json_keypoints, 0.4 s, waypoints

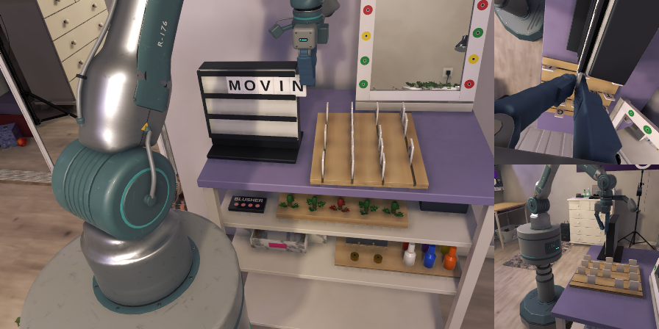R 599 32 213, 0 1 -100, 93 38 0, 3. Camera -179 -437 638, 60 54 -58, 61 -79 -11
{"arm": {"points": [599.7, 31.7, 333.4, 588.8, 28.2, 213.4, 609.8, 36.8, 213.4]}}

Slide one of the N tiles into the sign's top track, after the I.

{"arm": {"points": [596.8, 41.0, 333.2, 587.2, 37.4, 213.2, 605.8, 44.9, 213.1]}}
